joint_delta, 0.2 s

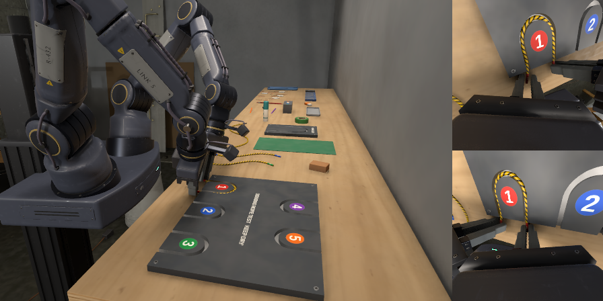R joints 9 23 6 124 -1 39 2, 340 -153 878, -11 38 -92, -8 -93 -37, 4. L joints -20 47 16 105 -11 41 16, 350 -79 878, -21 -31 -93, -42 -83 37, 14. Torso joints 495. Base. Camera 489 -828 1215, -9 94 -33, 100 9 -1

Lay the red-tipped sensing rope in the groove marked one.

R500500500500500500500515 L500500500500500500500505 B500500500
